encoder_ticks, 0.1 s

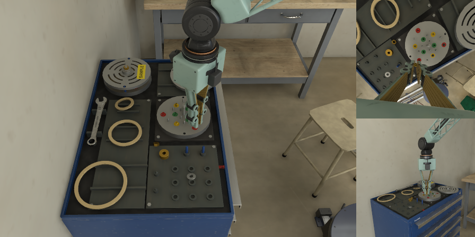R joints 9 45 79 1 56 31, 928 -141 83, 0 1 -100, -65 -76 -1, 8. Torso joints 163. Camera 991 469 763, -1 -67 -74, -100 1 0
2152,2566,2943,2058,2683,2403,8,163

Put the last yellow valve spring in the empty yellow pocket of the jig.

2186,2567,2944,2049,2682,2374,0,163
